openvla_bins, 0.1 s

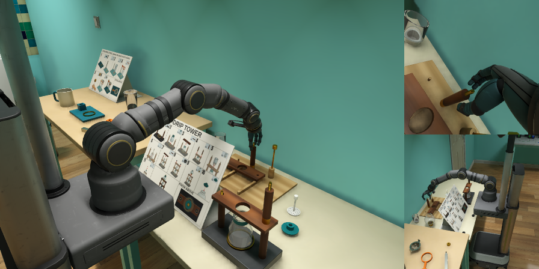R 221 46 1234, 1 90 44, 54 -37 75, 42, tips 12 12 104, 18 67 105, 4 67 105. Base. Camera 708, -1 -90 -44

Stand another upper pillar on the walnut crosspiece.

128 129 129 128 128 128 135 128 128 128 128 128 128 128 128 128 128 128 128
